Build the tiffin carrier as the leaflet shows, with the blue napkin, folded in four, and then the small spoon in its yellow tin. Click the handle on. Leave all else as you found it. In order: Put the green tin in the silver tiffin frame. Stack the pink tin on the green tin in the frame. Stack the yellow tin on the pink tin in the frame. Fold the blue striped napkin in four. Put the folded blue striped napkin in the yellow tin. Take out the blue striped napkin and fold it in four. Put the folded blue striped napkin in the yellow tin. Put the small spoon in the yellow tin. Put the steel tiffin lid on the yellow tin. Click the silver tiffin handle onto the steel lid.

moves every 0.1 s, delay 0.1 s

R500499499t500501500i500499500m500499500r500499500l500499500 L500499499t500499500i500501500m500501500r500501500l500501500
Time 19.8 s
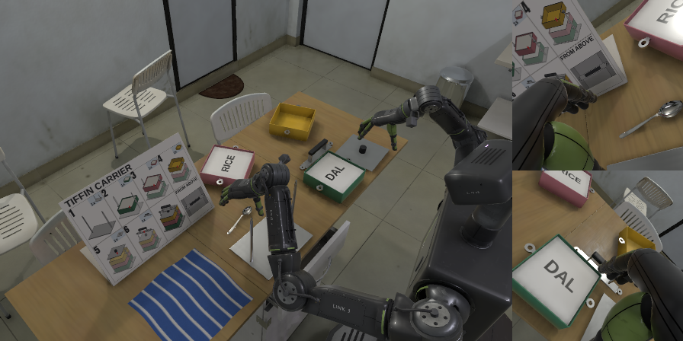C544 R606706497500600499413501550096t515488623i521606624m504606625r487607622l472604602e684705498 L495727446499600500586501450096t515512623i521394624m504394625r487393622l472396602e528718368

R499503503498501502500t500512501i500488501m500488500r500488500l500491505 L505493501501500499500t500489501i500512501m500512500r500512500l500509505
R498509510495502504500t500511501i500487501l500492504 L511485505503501498500i500513501l500508504e497488502
R498514515493503505500t500515501i500487501m500488500r500489500 L519474510505501497500t500485501i500513501m500512500r500512500e494478501
R498515516493504506500t500512500i500489500m500488500r500488500l501490504 L525465513506501496500t500487500i500511500m500512500r500512500l501510504e493468502
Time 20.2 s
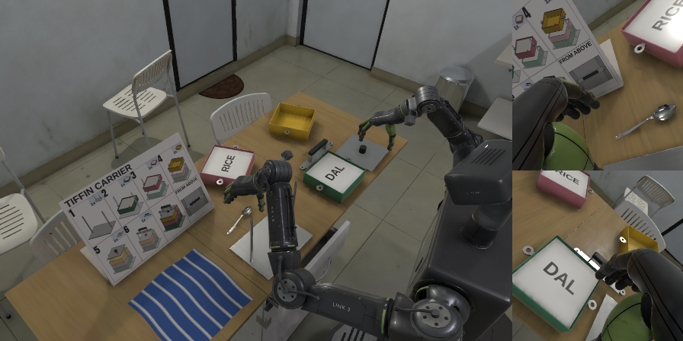C544 R605710501496600493415500552078t515500624i521592626m504594625r488595622l472595607e683713497 L499721449502600504586500449079t515500624i521408626m504406625r487405622l472405607e526713369

R498515515493504506500t500506501i500497500m500498500r500493500l500495502 L530460516507501495500t500494501i500503500m500502500r500507500l500505502e495463505
R498515515493504506500t501521499i500489500m500494500r500493500l500495501 L531458516508501495500t501479499i500511500m500506500r500507500l500506501e497462505
R497516516493504505500t500505500i500498500m500499500l500497500 L532461517508502495500t500495500i500502500m500501500r500503500l500503500e499462505
R497516516493504505500t501520497i500490499m500493499 L534465518508502494500t501480497i500510499m500507499e502467505
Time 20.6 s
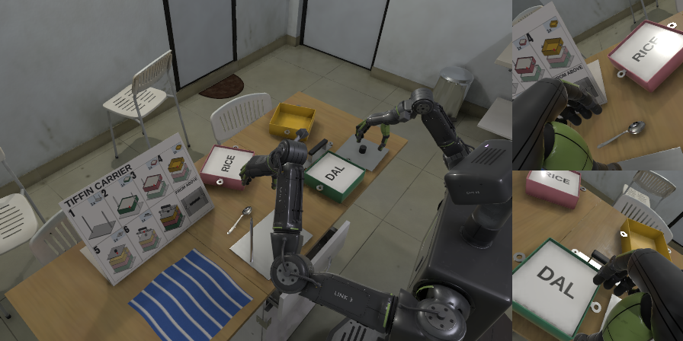C544 R603717508486597482418499557052t516517625i521582626m504587625r488586622l473587609e681725494 L513705457509599514585500447052t516483625i521418626m504413625r488415622l473414609e525697370

R498516515493504506500t499492500i500502500m500497500 L537480520509502493500t499508500i500498500m500503500e503479505
R498515515493505507500 L541499522510502493500e504499507
R497516516493505506500i500505500 L541516522510502493500i500495500
R496515516493504506500t500495500 L540526522510502493500t500505500
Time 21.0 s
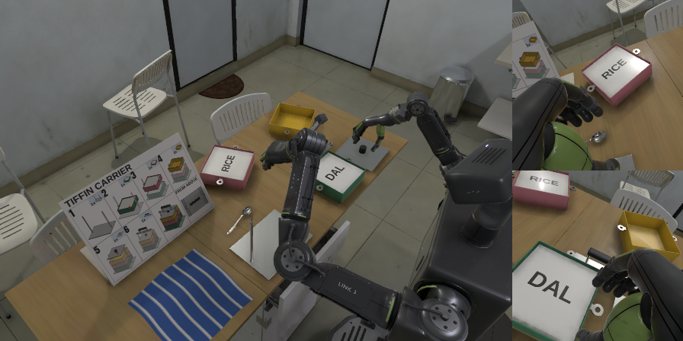C544 R601724515476593473422498563058t515511625i521584626m504584625r488585622l473587609e680734490 L530703467519594527583499444058t515489625i521416626m504416625r488415622l473413609e527695374

R497515515493504506500 L538530521510502493500
R497515515493504506500 L538531520510502494500
R498515515493504506500 L536532519509502494500e510530507
R498515514493504506500 L534535518508502494500e507521504
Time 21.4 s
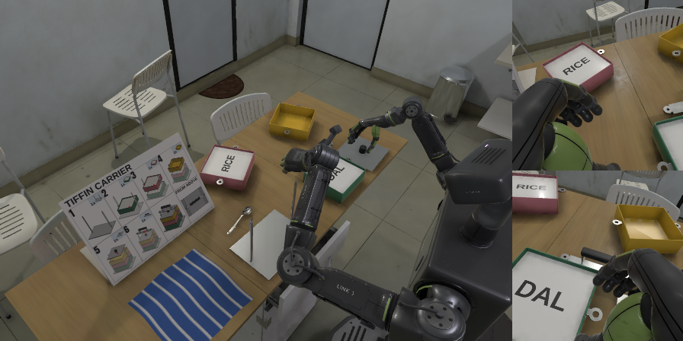C544 R600731522466587464426499567060t515510625i521584625m504584625r488585622l473587609e678739487 L546716477529587539581499442060t515490625i521416625m504416625r488415622l473413609e530709377

R498513513494503505500 L530539516507501495500e506518502
R498510510496502504500 L526540514507501496500e505516500
R498507508497502503500 L521535510506501496500e504512500
R498507506497502502500 L516526507504501497500e502505501
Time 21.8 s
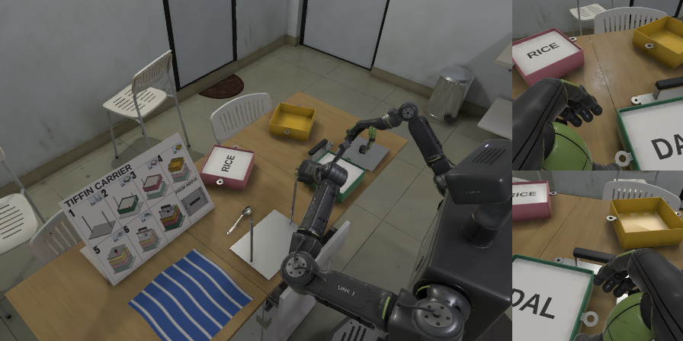C544 R598736527459582459428500570060t515510625i521584625m504584625r488585622l473587609e676742485 L558733484535581547580500440060t515490625i521416625m504416625r488415622l473413609e532715377

R499504504498502502500 L509515503e501500502
L504505501501500500500e500499500
hold
R500499498500500500500
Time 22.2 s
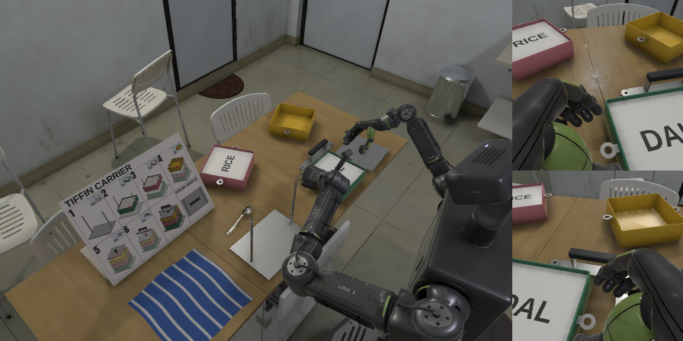C544 R598737528457580458430500571060t515510625i521584625m504584625r488585622l473587609e675743485 L561737485536580548580500440060t515490625i521416625m504416625r488415622l473413609e532715377

hold
hold
R501498499 L500498498
R501497498 L500497498
hold
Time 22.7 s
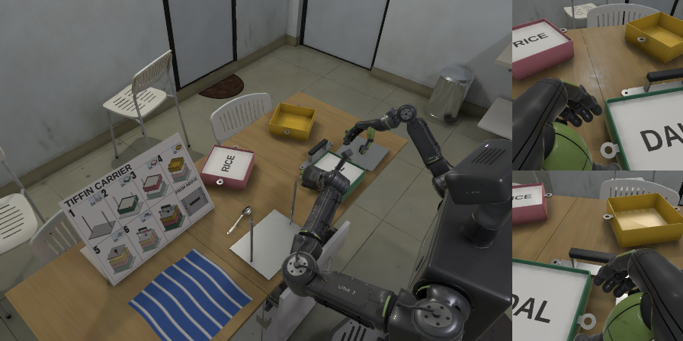C544 R598737528457580458430500571060t515510625i521584625m504584625r488585622l473587609e675743485 L560737485536580548580500440060t515490625i521416625m504416625r488415622l473413609e532715377

hold
R500499499 L500500499
R500506498 L501507500
R499515498 L502515501
R498522498 L503522501e501503500
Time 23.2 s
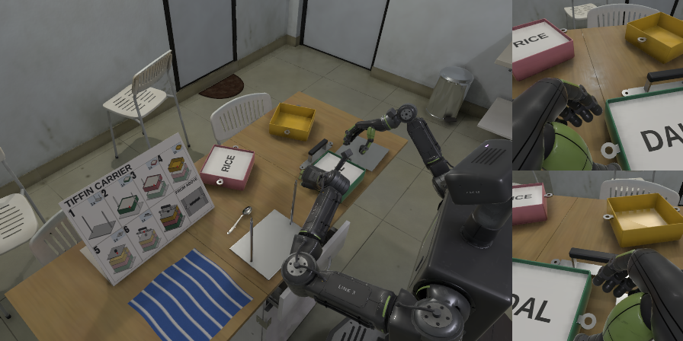C544 R598739528457580458430500571060t515510625i521584625m504584625r488585622l473587609e675745483 L560739485536580548580500440060t515490625i521416625m504416625r488415622l473413609e533717377

R498526498 L503526502e500501499
R499527497 L501526501e502505500
R499525497 L502525501e503505501
R499521497 L502521500e501500501
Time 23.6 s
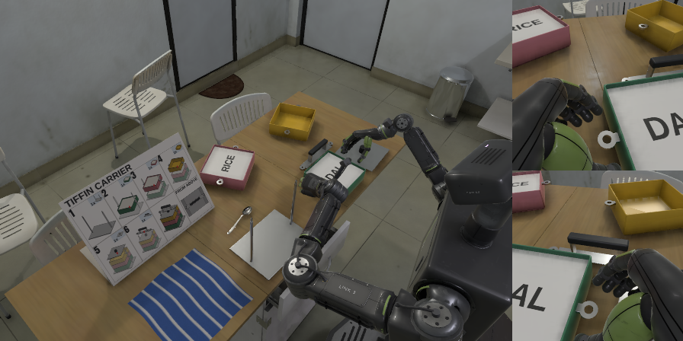C544 R597750527457580458430500571060t515510625i521584625m504584625r488585622l473587609e675750478 L561750486536580548580500440060t515490625i521416625m504416625r488415622l473413609e533718377

R499515498 L501515499e501500501
R500508499 L500508499
hold
hold
